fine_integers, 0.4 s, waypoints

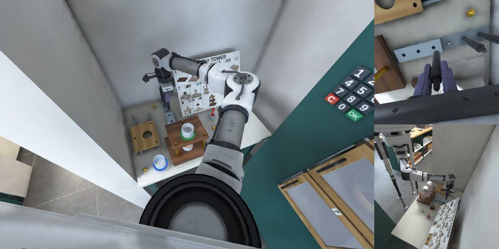R 795 211 896, 1 1 -100, 87 50 1, 17. Base. Head 9 54. Camera 242 12 1448, 58 10 -81, 16 -99 0
79464,21086,89565,15743,27174,163,1711,0,0,0,1629,9415

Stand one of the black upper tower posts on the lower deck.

69456,13356,97492,15763,27222,79,0,-12,1,1,1623,9412
